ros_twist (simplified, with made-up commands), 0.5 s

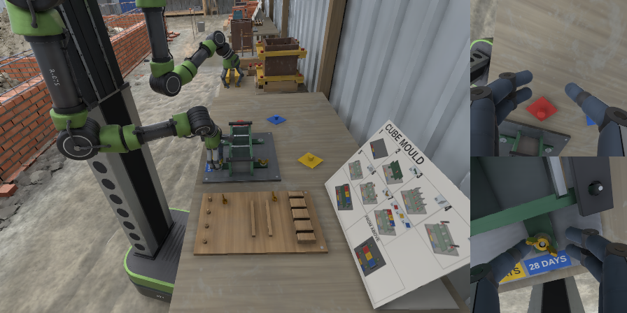R 337 12 895, 10 0 -99, 5 -100 0, 39, tips 0 -29 145, 12 28 147, -12 28 146. L 253 529 1013, 0 0 -100, 87 50 0, 39, tips 0 29 145, 12 -27 147, -12 -28 147. Base. Camera 638 -702 1500, -25 76 -60, 96 27 -6

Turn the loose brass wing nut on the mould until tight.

right_twist: {linear: {x: 0.023, y: -0.033, z: 0.000}, angular: {x: 0.00, y: 0.00, z: 0.00}}
right_gripper: {position: 0.033}
right_thumb: {thumb_x: 0.000, thumb_y: 0.001, thumb_z: 0.000}
right_index: {index_x: 0.000, index_y: 0.000, index_z: 0.000}
right_middle: {middle_x: 0.000, middle_y: 0.000, middle_z: 0.000}
left_twist: {linear: {x: -0.001, y: 0.001, z: 0.000}, angular: {x: 0.00, y: 0.00, z: 0.00}}
left_gripper: {position: 0.039}
left_thumb: {thumb_x: 0.000, thumb_y: 0.000, thumb_z: 0.000}
left_index: {index_x: 0.000, index_y: 0.000, index_z: 0.000}
left_middle: {middle_x: 0.000, middle_y: 0.000, middle_z: 0.000}
cmd_vel: {linear: {x: 0.000, y: 0.000}, angular: {z: 0.000}}
